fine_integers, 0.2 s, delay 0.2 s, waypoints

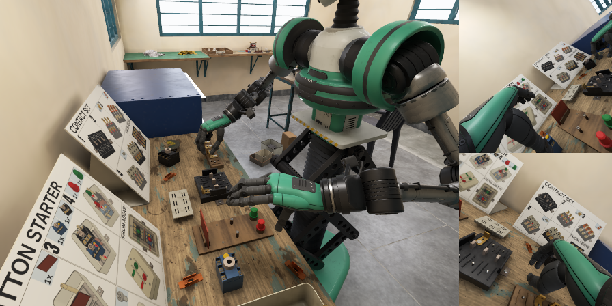R 422 -96 79, 25 11 -96, 97 -3 25, 15, tips 15 31 124, 24 62 125, 6 62 125, -10 40 66, -21 39 59. L 424 303 157, 45 -31 -84, -68 49 -54, 96, tips 15 12 123, 21 -106 124, 4 -106 125, -13 -107 122, -28 -104 102. Base. Camera 607 627 504, -30 -81 -50, -94 33 2
42200,-9607,7940,21504,21206,3917,1536,1496,3131,12410,2352,6170,12540,644,6163,12512,-1013,3992,6602,-2149,3923,5925,42367,30344,15700,-12766,24720,-7268,9600,1506,1199,12308,2111,-10565,12424,397,-10619,12530,-1255,-10690,12154,-2812,-10438,10221,0,0,0

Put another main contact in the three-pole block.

40325,-14884,6340,21941,21571,893,1544,1495,3084,12410,2350,6176,12539,644,6136,12506,-1020,3984,6592,-2144,3874,5968,42402,30367,15719,-12864,24653,-7243,9600,1502,1195,12310,2112,-10563,12425,397,-10616,12531,-1258,-10692,12153,-2814,-10436,10223,37,5,-6
